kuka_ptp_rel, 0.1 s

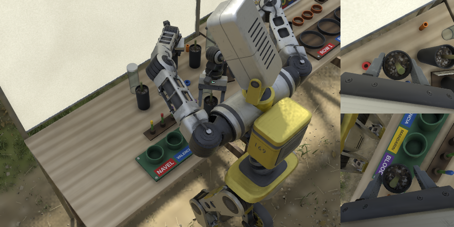R joints 104 34 -111 127 -68 54 -49, 262 -29 101, -28 33 -90, 77 64 0, 74. L joints 102 -9 -123 50 -63 48 12, 594 -106 110, 33 -28 -90, -66 -75 -1, 57. Torso joints 417. Base. Camera -386 707 1261, 49 -39 -78, -65 -76 -3

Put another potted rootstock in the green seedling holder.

R: PTP_REL {A1 -0.02, A2 -0.07, A3 -0.04, A4 0.02, A5 -0.09, A6 -0.06, A7 0.09}
L: PTP_REL {A1 1.67, A2 3.11, A3 2.68, A4 5.72, A5 -2.61, A6 0.65, A7 0.62}
L: GRIP(54.4)
